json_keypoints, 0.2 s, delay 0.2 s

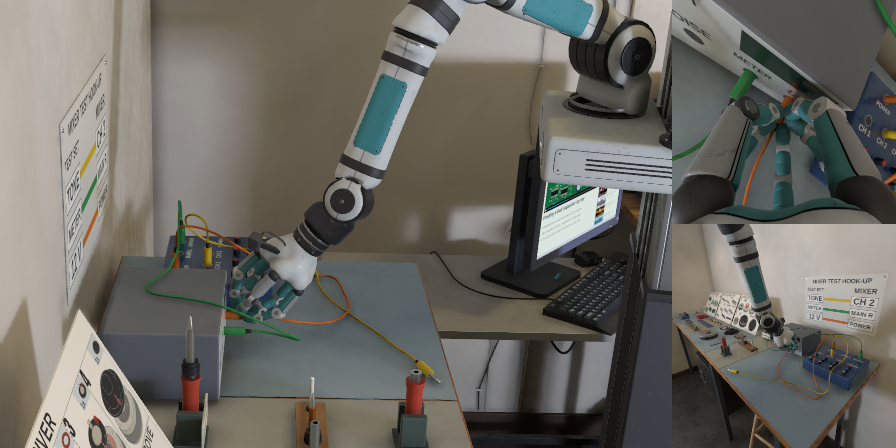R 621 349 61, 63 13 -76, -3 -98 -20, 10, tips 0 -12 145, 12 -4 144, 6 10 144, -10 12 147, -16 -5 146. Camera 243 1944 853, 13 -92 -36, -99 -16 5
{"arm": {"points": [545.4, 333.2, 152.9, 621.6, 364.3, 64.3, 620.7, 334.5, 58.2], "thumb": [0.0, -12.1, 144.7], "index": [12.0, -3.7, 144.4], "middle": [6.2, 9.7, 144.4], "ring": [-10.3, 12.2, 146.6], "little": [-16.3, -5.2, 146.3]}}

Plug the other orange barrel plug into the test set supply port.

{"arm": {"points": [549.8, 334.7, 153.2, 626.8, 361.0, 64.5, 626.2, 341.4, 60.4], "thumb": [0.0, -11.3, 145.3], "index": [11.3, -3.6, 144.8], "middle": [6.9, 9.3, 144.8], "ring": [-6.2, 8.4, 144.4], "little": [-11.2, -3.1, 144.1]}}
